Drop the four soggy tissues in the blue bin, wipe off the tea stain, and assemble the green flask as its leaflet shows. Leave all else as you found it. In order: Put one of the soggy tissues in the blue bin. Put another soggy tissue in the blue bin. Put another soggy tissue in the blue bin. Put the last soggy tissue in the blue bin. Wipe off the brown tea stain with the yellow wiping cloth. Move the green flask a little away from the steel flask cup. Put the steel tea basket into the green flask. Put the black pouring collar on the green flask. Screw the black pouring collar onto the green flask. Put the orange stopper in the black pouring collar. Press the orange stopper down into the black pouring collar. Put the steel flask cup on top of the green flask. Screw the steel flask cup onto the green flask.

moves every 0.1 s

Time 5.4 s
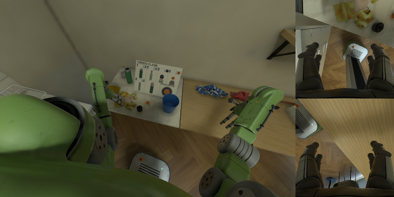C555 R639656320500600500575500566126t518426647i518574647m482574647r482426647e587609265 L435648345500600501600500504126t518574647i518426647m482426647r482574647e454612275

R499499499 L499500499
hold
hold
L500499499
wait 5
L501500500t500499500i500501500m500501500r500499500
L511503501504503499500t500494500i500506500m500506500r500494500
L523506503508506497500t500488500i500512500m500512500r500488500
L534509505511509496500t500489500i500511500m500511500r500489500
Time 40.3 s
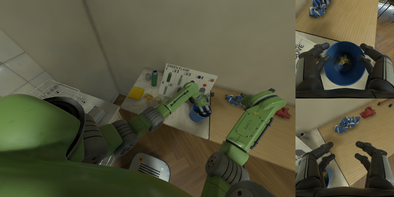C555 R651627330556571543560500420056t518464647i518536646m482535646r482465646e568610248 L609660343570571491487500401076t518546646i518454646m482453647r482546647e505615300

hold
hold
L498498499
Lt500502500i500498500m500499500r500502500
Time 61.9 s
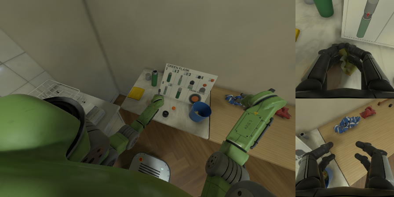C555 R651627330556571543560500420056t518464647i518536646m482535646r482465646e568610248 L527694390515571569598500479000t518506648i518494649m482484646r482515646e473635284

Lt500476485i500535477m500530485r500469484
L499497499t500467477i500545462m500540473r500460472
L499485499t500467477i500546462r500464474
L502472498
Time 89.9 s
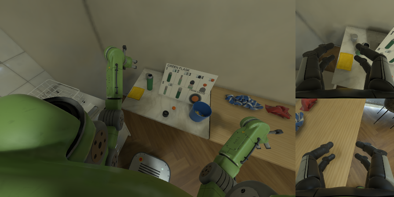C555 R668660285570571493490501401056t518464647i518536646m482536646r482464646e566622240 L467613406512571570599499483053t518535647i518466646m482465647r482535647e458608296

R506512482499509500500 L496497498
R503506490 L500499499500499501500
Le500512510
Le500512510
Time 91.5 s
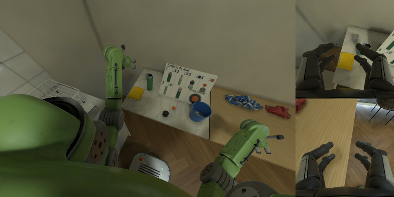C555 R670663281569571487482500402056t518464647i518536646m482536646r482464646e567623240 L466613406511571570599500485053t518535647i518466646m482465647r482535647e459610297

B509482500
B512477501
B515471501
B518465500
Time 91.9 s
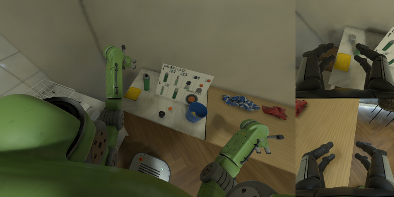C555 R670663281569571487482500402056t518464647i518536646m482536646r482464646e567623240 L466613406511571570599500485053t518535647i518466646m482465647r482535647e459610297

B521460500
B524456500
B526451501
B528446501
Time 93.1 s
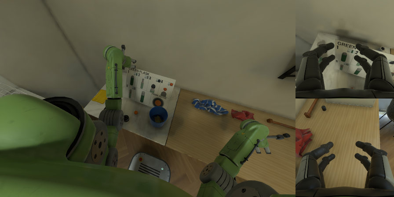C555 R670663280569571487482500402056t518464647i518536646m482536646r482464646e566623240 L466613406511571570599500485053t518535647i518466646m482465647r482535647e458610297

B536432501
B535434501
B533436500
B532438500
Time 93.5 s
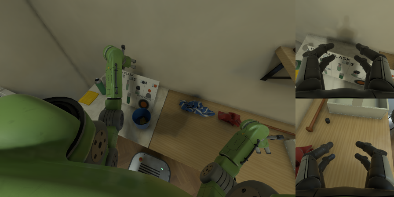C555 R669663280569571487482500402056t518464647i518536646m482536646r482464646e566623240 L465613406510571570599500485053t518535647i518466646m482465647r482535647e458610297

B531441501
B530444501
B528448501
B525453500
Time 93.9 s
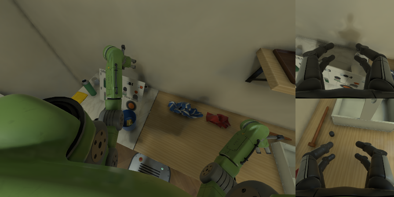C555 R669664280569571487482500402056t518464647i518536646m482536646r482464646e566623240 L465613406510571570599500485053t518535647i518466646m482465647r482535647e457610297

B522457500
B520462500
B517467501
B515472501
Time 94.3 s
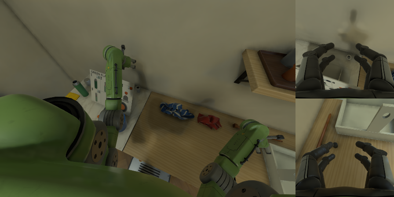C555 R669664280569571487482500402056t518464647i518536646m482536646r482464646e565623240 L465613406510571570599500485053t518535647i518466646m482465647r482535647e457610297

B511478500
B508484500
B505490500
hold
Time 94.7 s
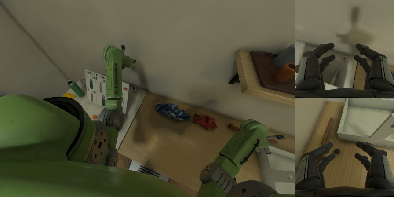C555 R669664280569571487482500402056t518464647i518536646m482536646r482464646e565623240 L465613406510571570599500485053t518535647i518466646m482465647r482535647e457610297

hold
L499501499
L510504497501499500500
L523509494502498500500
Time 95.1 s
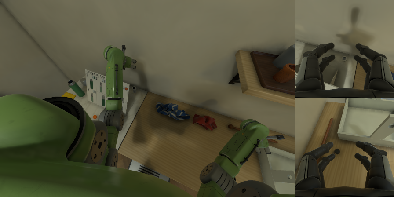C555 R670663280569571487482500402056t518464647i518536646m482536646r482464646e567623240 L468614406510570570599500486053t518535647i518466646m482465647r482535647e460610296

L533518491502494500500
L537527489502490500500
L535534489502486500500
L529540491502483500500
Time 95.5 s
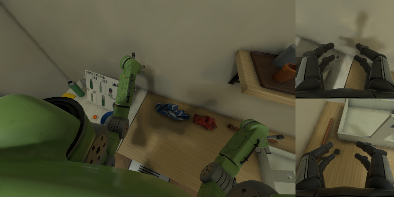C555 R669663281569571487482500402056t518464647i518536646m482536646r482464646e566623240 L481624402500569573600500499053t518535647i518466646m482465647r482535647e464616290

L517545496502482500500
L506548501502483500500
L493547506502486500500
L483545510502489501500
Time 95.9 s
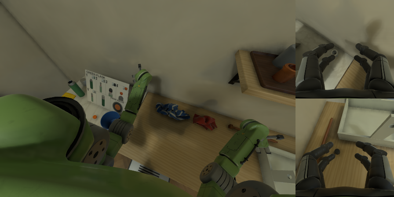C555 R670663281569571487482500402056t518464647i518536646m482536646r482464646e566623240 L484643402483567572597500523053t518535647i518466646m482465647r482535647e468622288

L477543512502490501500
L475542513503491500500
L475541512503492500500
L476540512502492500500
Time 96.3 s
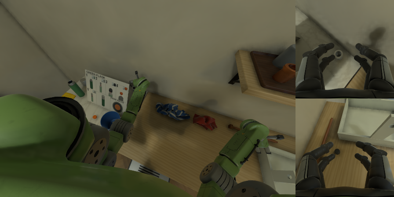C555 R670663281569571487482500402056t518464647i518536646m482536646r482464646e566623240 L475661408473564571593500536053t518535647i518466646m482465647r482535647e467626290

L481531509502493500500
L486522507502495500500
L492511503
hold
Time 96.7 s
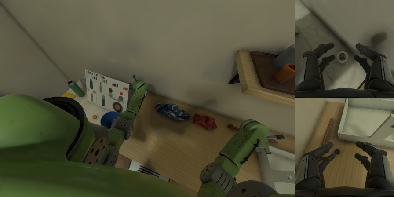C555 R670663280569571487482500402056t518464647i518536646m482536646r482464646e566623240 L469672411467563570591499543053t518535647i518466646m482465647r482535647e467628293

hold
hold
hold
hold
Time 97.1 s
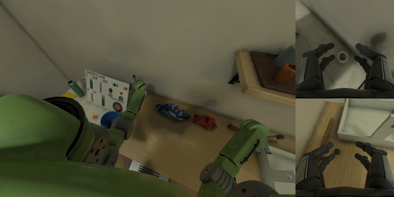C555 R670663281569571487482500402056t518464647i518536646m482536646r482464646e566623240 L469671411467563571591499542053t518535647i518466646m482465647r482535647e467628293

hold
L500499500
hold
hold
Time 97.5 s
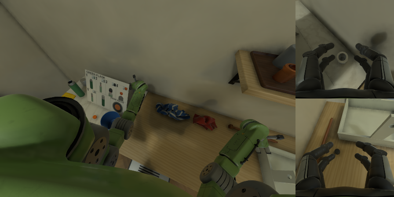C555 R670663280569571487482500402056t518464647i518536646m482536646r482464646e566623240 L469671411467563571591499542053t518535647i518466646m482465647r482535647e467628293

hold
L496505502
L492510505
L492514505
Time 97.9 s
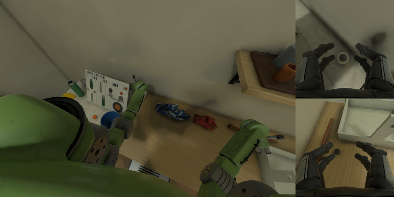C555 R670663281569571487482500402056t518464647i518536646m482536646r482464646e566623240 L468674412467563570591500542053t518535647i518466646m482465647r482535647e467628294

L495515503t500497500i500502501m500503500r500497500
L497516500t500495500i500505501m500505500r500495500
L499513499500500500500t500495500i500505500m500505500r500495500
L500507498t500495500i500506500m500505500r500495500
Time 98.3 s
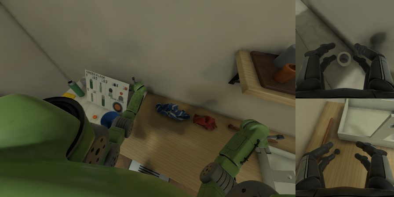C555 R670663280569571487482500402056t518464647i518536646m482536646r482464646e566623240 L466680413467563570591500543045t518530647i518469647m482469647r482531647e467630295

L500502499t500498499i500502499m500502499r500498499
Lt500490497i500514496m500514496r500486496
Lt500498500i500502500m500502500r500497500
Lt500494499i500509498m500510498r500489498
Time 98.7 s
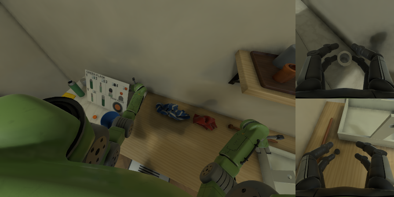C555 R670663280569571487482500402056t518464647i518536646m482536646r482464646e566623240 L466681413467563570591500542029t518523645i518478645m482473646r482527646e467630295

Lt500488496i500518494m500523493r500477492
Lt500503501i500496501m500502500r500499500
hold
Lt500509503m500501501
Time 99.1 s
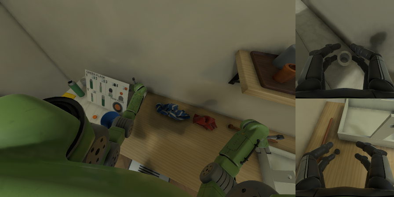C555 R670663280569571487482500402056t518464647i518536646m482536646r482464646e566623240 L466681413467563570591500542028t518523646i518479645m482473647r482528647e467630295

Lr500498500
Lm500503500
L500494498r500497500
L502484496m500504499
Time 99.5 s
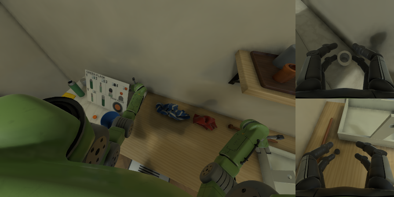C555 R670663280569571487482500402056t518464647i518536646m482536646r482464646e566623240 L466680413467563570591500542036t518526647i518474646m482472647r482528647e467630295

L505474493500501500500
L510469490500502500500r500496499
L517467485500504500500m500504499
L525465481500506500500r500495499
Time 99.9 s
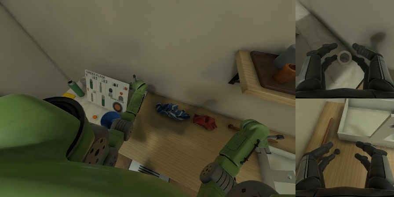C555 R670663280569571487482500402056t518464647i518536646m482536646r482464646e566623240 L471668409470563571592500539036t518526647i518474646m482473647r482528647e467628291

L531465478500508500500
L534465476500509500500
L534466474500509500500m500505499r500495499
L532467472500510500500
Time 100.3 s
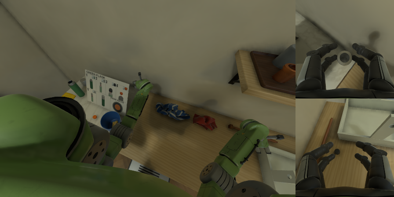C555 R670663281569571487482500402056t518464647i518536646m482536646r482464646e566623240 L485654400478563575596500528036t518526647i518474646m482473647r482527647e467627283

L530469469500511500500r500494499
L528470466499512500500m500505498
L525471462499513500500
L522472460500514500500m500506498
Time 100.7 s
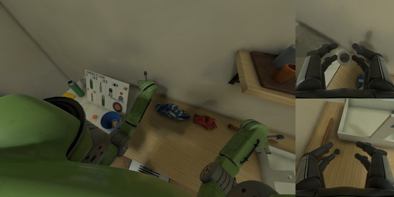C555 R670663281569571487482500402056t518464647i518536646m482536646r482464646e566623240 L497642386491563577599500511036t518526647i518474646m482473646r482527647e465625274

L519473458500515500500r500494498
L518474456500515500500m500506499r500493498
L517475455499515500500
L517476455499516499500
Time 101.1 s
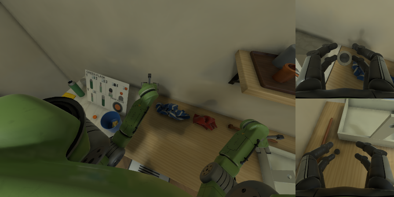C555 R670663281569571487482500402056t518464647i518536646m482536646r482464646e566623240 L505631368507563578600500490036t518526647i518474646m482473646r482527647e458623263

L517476457499515499500m500507499
Re500499500 L516478459500514500500e488502488
L513481465500512500500
L509486474499509500500
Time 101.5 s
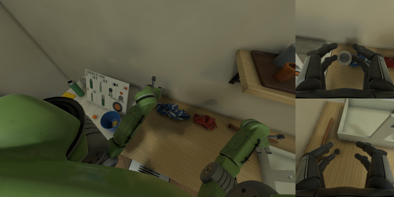C555 R670663281569571487482500402056t518464647i518536646m482536646r482464646e566622241 L512621352523562575596500471036t518526647i518474646m482473647r482527647e453622257

L505491484499506500500r500493498
L502497493m500508498
Lr500492498
hold
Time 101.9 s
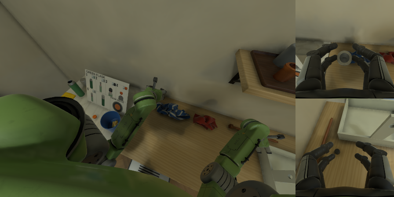C555 R670662281569571487482500402056t518464647i518536646m482536646r482464646e566622241 L514619348527563573594500466036t518526647i518474646m482473647r482527646e452621256

hold
L499499499
Lm500509498 B500501500
B500505501
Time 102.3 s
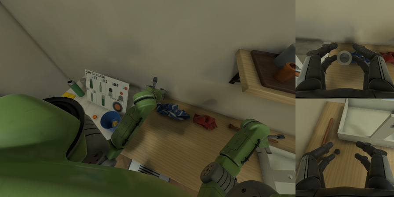C555 R670663281569571487482500402056t518464647i518536646m482536646r482464646e566622241 L514619348527563573594500466036t518526647i518474646m482473647r482527646e451621256

B499512503
B497520505
B496527506
B495534508
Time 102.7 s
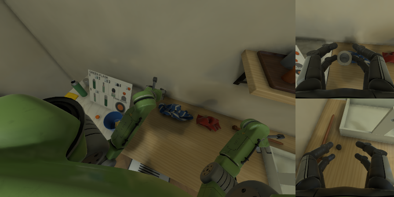C555 R669663281569571487482500402056t518464647i518536646m482536646r482464646e564622241 L513619348526563573594500466036t518526647i518474646m482473647r482527646e450621256

Lm500510498r500491499 B495540509
B494545510
B493550511
B492556513
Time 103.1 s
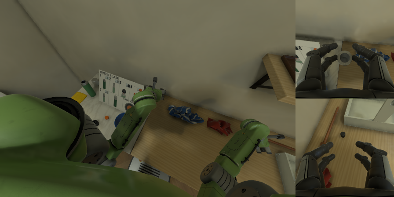C555 R669663281569571487482500402056t518464647i518536646m482536646r482464646e566622240 L513619348526563573594500466036t518526647i518474646m482474647r482527647e451621256

B491560514
Lr500490497 B491563515
B490567516
B490570516
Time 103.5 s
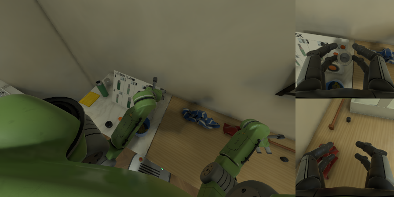C555 R669662281569571487482500402056t518464647i518536646m482536646r482464646e566622241 L513619348527563573594500466036t518526647i518474646m482474647r482527647e451621256

Lr500490497 B490571517
B490572517
B489573517
Lr500490497 B489573517
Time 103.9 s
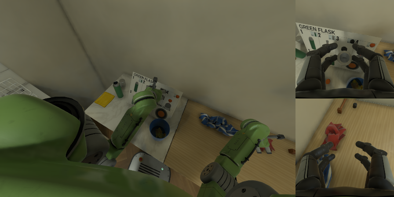C555 R670663281569571487482500402056t518464647i518536646m482536646r482464646e566622240 L514619348527563573594500466036t518526647i518474646m482473647r482527647e451621256

B489572517
Lm500510497 B490571516
Lr500489497 B491568515
B491566515
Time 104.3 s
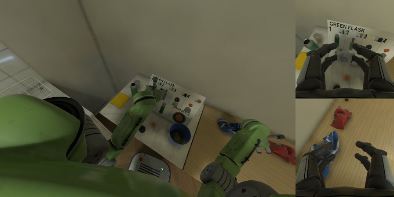C555 R670662281569571487482500402056t518464647i518536646m482536646r482464646e567622240 L514619348527563573594500466036t518526647i518474646m482473647r482527646e452621256

B491562515
Lm500511497 B492558514
B493553512
B493548511
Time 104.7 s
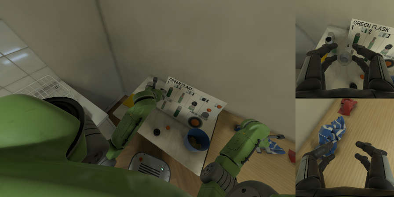C555 R670662281569571487482500402056t518464647i518536646m482536646r482464646e567622240 L514619348527563573594499466036t518526647i518474646m482473647r482527646e452621256

B494542510
B495537509
B496530507
B496523505
